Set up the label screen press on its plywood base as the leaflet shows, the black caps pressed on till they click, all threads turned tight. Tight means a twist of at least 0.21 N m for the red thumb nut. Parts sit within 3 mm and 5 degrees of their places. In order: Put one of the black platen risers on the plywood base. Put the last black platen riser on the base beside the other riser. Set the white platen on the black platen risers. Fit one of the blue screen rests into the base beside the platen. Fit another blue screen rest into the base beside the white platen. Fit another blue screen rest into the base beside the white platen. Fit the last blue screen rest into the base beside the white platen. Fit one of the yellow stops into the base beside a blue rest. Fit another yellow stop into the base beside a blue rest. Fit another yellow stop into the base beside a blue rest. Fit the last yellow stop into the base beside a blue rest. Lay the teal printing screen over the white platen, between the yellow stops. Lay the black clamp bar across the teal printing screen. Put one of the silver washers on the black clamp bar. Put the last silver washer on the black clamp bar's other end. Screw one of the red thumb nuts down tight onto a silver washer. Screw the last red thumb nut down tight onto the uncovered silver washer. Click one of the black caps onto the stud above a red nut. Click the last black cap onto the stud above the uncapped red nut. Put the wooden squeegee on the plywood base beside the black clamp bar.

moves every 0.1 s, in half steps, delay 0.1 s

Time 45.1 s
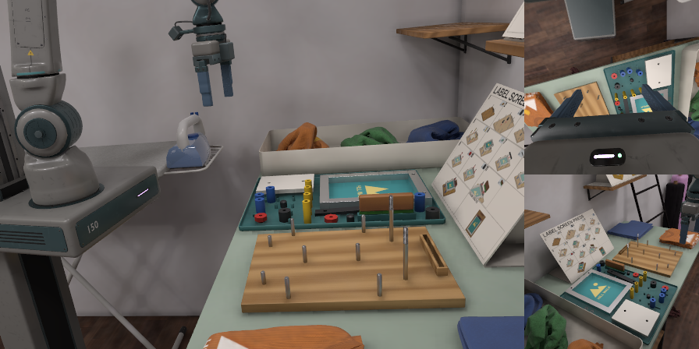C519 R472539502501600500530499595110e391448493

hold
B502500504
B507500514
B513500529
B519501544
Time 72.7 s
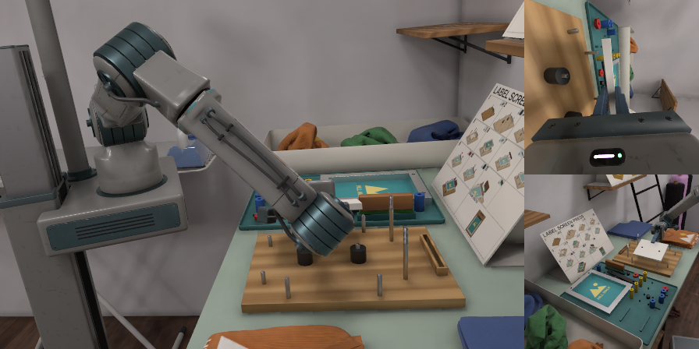C519 R520586441511530595502405530011e453510418

R510522429507500498500
R509528457
R507530480
R505524494
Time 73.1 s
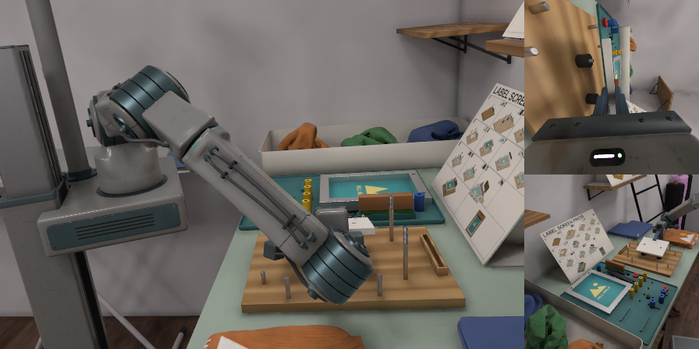C519 R522591427511527596502404527011e456525415

R503518500
R502510501
hold
R500500500
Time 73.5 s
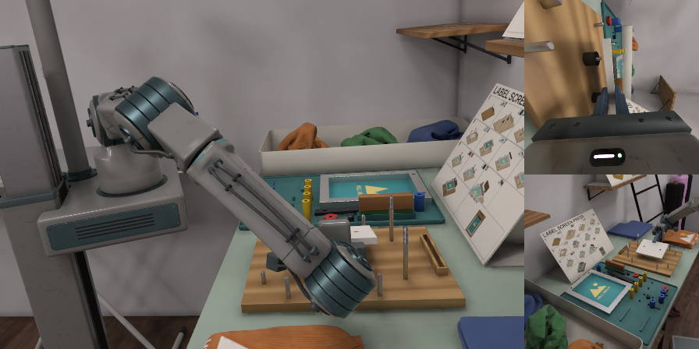C519 R522595427511527596502404527011e458529415

R500500500503500500500
hold
hold
hold
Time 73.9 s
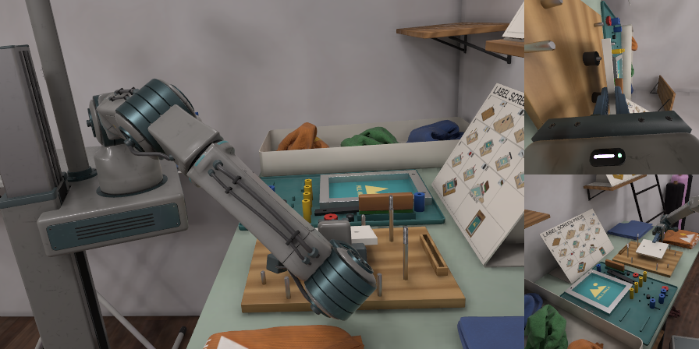C519 R522595427511526596502403526011e458530415

hold
R500504503
R500508503
R500512503
R502512501
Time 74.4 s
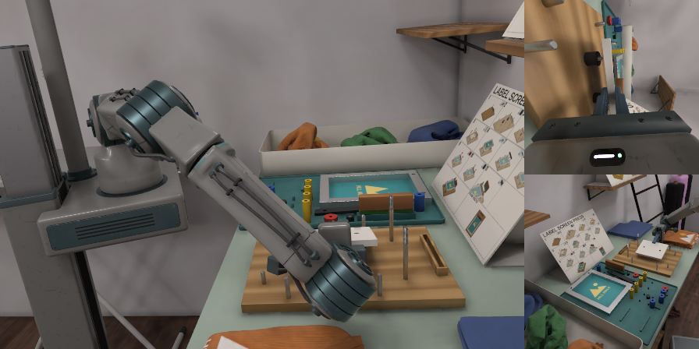C519 R522596427511526596502403526011e458531415

R502510501
R502508501
R500506500
R500506500
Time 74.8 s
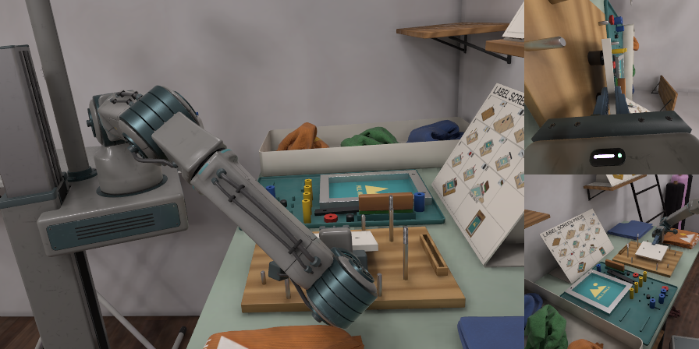C519 R523599427511526596502403526011e458533415

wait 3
R500500500500500500540
R500500500500500500540
R500500500500500500540
R500500500500500500540
R500500500500500500540
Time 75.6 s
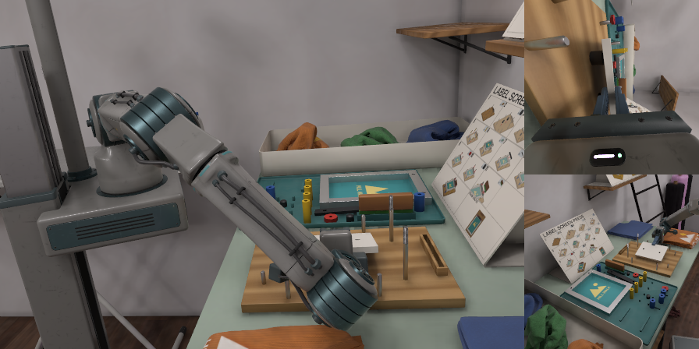C519 R523599427511526596502403526011e459534415

R500500500500500500539
hold
hold
R498496493
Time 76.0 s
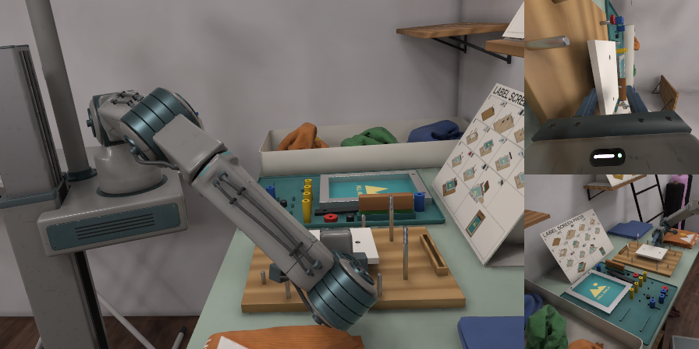C519 R523599427511526596502403526052e459534415

R496492478
R495492466
R496492465
R497476479
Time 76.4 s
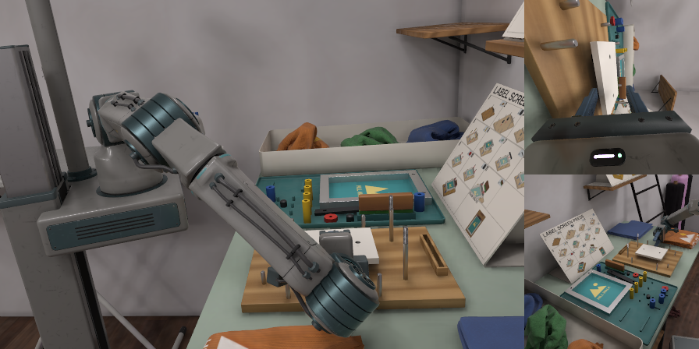C519 R522598422511526596502403526052e459536415

R497452497497500500500
R493448529489500501484
R485468569477500501500
R478488598469500505500e469366523
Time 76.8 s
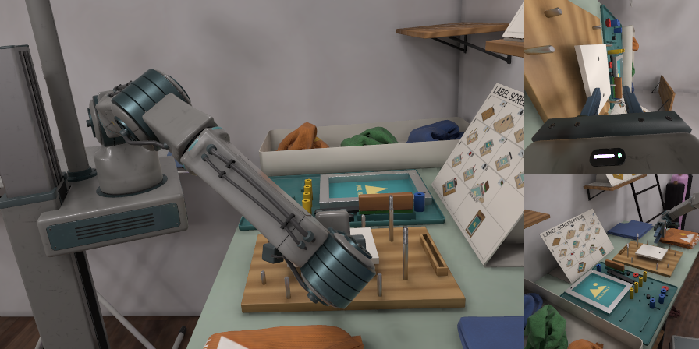C519 R521589425511532594502405532036e457527415

R474502608465500504500
R474508611463500505500
R473510612463500505500
R475510614462500504500
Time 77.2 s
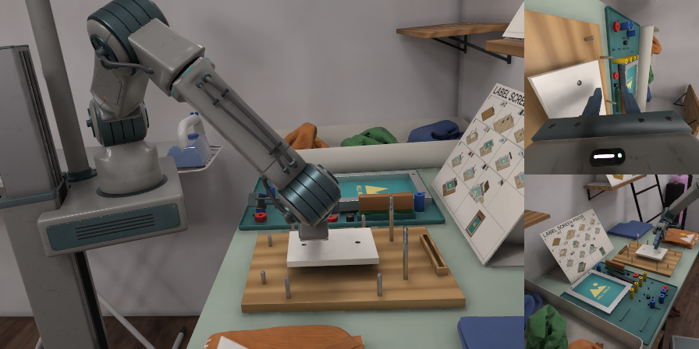C519 R515590448510555583506417555036e452499422

R475510614462500504500
R473510612462500504500
R473508609463500505500
R473508609463500505500
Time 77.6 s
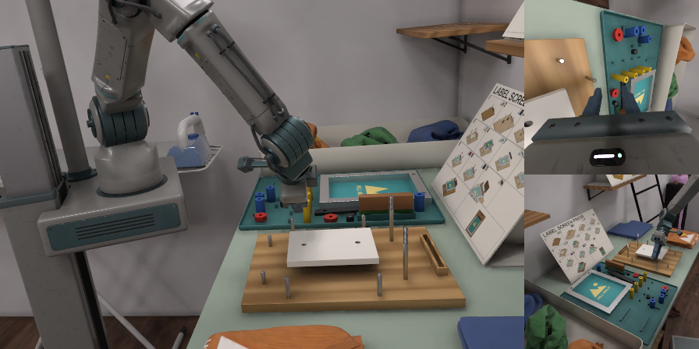C519 R510592473508577564508436576036e452478439

R474508611463500505500
R474508608462500504500
R474506608462500504500
R475504604463500505500e518466622
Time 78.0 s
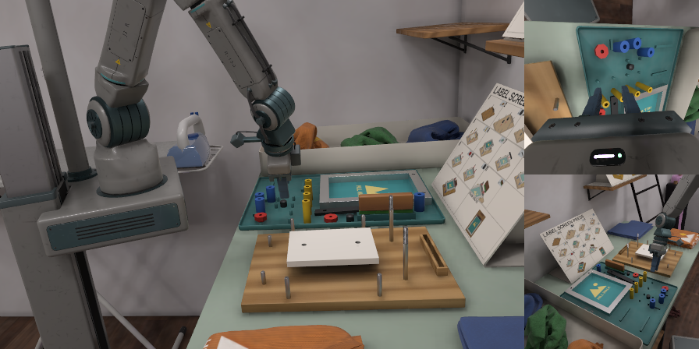C519 R504594497505592540510460591036e457465463

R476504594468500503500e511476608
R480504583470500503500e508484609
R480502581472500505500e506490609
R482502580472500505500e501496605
